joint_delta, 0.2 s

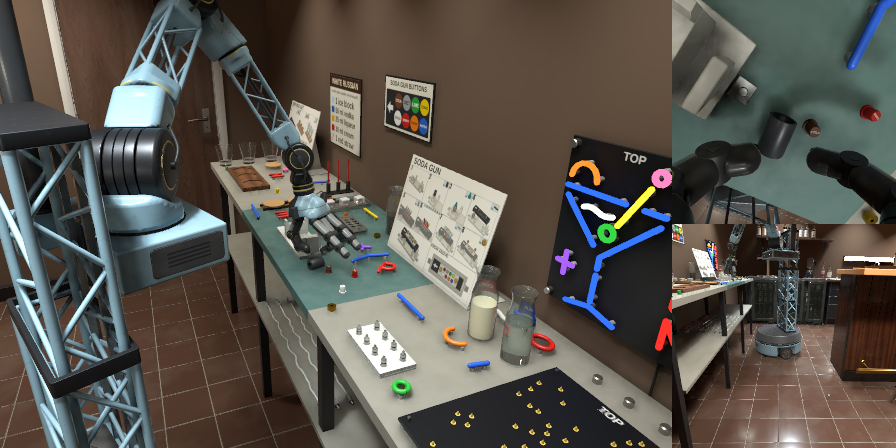R joints -50 50 -38 125 53 22 46, 566 100 953, 5 -19 -98, 25 -95 20, 38, tips 0 -32 158, 30 125 156, 0 30 160, -30 125 156. Torso joints 681. Base. Camera -242 -886 1554, 62 69 -37, 74 -67 0

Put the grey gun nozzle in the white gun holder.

R503502503499502498498501t500500500i500499500m500500500r500499500 B500500500
